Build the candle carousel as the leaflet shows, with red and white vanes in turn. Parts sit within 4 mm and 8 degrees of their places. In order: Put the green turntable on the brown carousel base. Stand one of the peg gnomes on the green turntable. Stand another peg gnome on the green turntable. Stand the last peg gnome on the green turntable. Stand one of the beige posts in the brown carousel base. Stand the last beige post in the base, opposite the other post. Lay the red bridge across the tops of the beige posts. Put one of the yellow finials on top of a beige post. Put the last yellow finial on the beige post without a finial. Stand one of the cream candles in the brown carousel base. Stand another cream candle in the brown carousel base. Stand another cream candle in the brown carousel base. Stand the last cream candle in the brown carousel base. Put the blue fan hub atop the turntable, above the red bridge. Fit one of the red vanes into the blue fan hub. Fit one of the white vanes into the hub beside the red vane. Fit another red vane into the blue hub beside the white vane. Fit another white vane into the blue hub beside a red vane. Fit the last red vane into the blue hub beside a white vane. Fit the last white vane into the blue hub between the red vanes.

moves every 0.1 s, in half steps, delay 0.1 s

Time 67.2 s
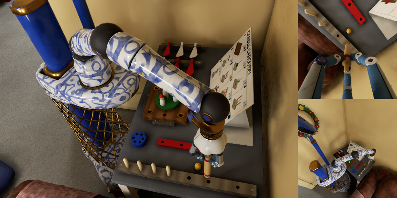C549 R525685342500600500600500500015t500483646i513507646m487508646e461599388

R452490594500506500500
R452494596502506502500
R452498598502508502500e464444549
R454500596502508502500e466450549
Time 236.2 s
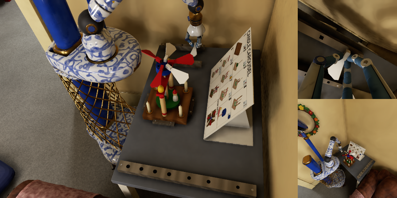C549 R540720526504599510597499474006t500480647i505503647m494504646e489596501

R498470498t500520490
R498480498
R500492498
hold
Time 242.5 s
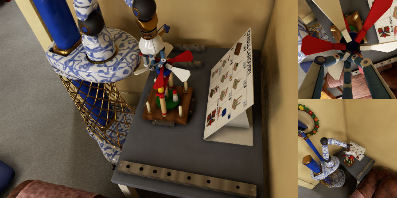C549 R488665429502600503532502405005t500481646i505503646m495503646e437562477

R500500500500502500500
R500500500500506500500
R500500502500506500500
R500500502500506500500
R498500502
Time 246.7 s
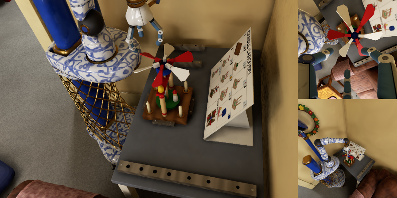C549 R482637431502600503528502404079t500452646i541524647m459523647e422560483

hold
hold
hold
hold
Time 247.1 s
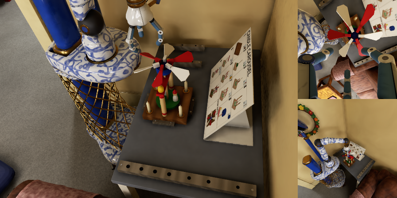C549 R482637431502600503528502404079t500452646i541524647m459524647e422560483

hold
hold
hold
hold
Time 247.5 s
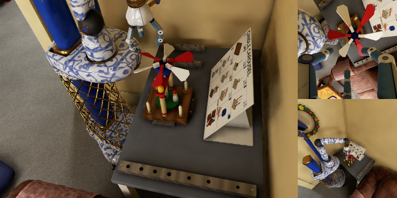C549 R482637431502600503528502404079t500452646i541524647m459524647e422560483

done
